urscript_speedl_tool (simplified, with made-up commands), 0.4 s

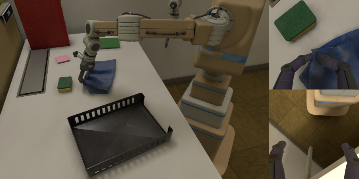R 239 599 1231, 0 100 0, -50 0 -87, 126, tips 0 -74 146, 0 74 147. L -263 633 841, -32 94 8, 41 7 91, 2, tips 0 11 143, 0 -7 143. Camera 672, 0 64 77, 100 0 0

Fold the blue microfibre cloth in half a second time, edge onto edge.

right: speedl(in_tool([0.000, 0.000, 0.000, 0.00, 0.00, 0.00]), a=5)
right: rq_move(0)
right: set_thumb([0.000, 0.000, 0.000])
right: set_index([0.000, 0.000, 0.000])
left: speedl(in_tool([0.010, -0.066, -0.010, 0.01, -0.05, -0.51]), a=5)
left: rq_move(255)
left: set_thumb([0.000, -0.002, 0.000])
left: set_index([0.000, 0.000, 0.000])
